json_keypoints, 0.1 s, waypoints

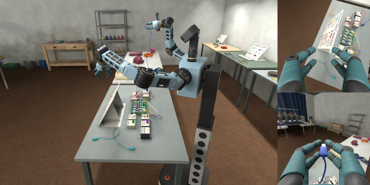R 509 -230 785, 95 -29 -13, -28 -96 7, 5, tips 19 -11 131, 19 10 131, -19 14 132, -19 -15 132. L 573 364 503, 39 -40 -83, -71 -71 0, 40, tips 19 28 131, 19 -28 131, -19 -28 131, -19 28 131. Base. Camera -176 1223 888, 44 -79 -43, -88 -47 -2
{"right": {"points": [395.3, -195.1, 800.1, 512.6, -217.9, 783.7, 505.6, -241.7, 785.4], "thumb": [18.6, -10.9, 131.1], "index": [18.6, 10.2, 131.0], "middle": [-18.6, 14.4, 132.2], "ring": [-18.6, -14.9, 132.3]}, "left": {"points": [525.5, 411.7, 602.3, 551.7, 342.8, 503.1, 593.9, 384.8, 502.9], "thumb": [18.6, 27.8, 131.1], "index": [18.6, -28.0, 131.1], "middle": [-18.6, -27.9, 130.9], "ring": [-18.6, 28.2, 130.8]}, "base": [0.0, 0.0, 0.000]}

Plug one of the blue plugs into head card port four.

{"right": {"points": [384.2, -220.5, 821.1, 498.3, -229.5, 782.9, 495.7, -253.2, 788.7], "thumb": [18.6, -10.1, 131.1], "index": [18.6, 9.3, 131.1], "middle": [-18.6, -24.6, 107.2], "ring": [-18.6, 24.1, 107.8]}, "left": {"points": [524.9, 410.9, 602.8, 551.1, 342.2, 503.5, 593.2, 384.0, 503.4], "thumb": [18.6, 27.7, 131.0], "middle": [-18.6, -27.5, 130.7], "ring": [-18.6, 27.0, 130.3]}, "base": [-0.1, 0.0, -0.001]}
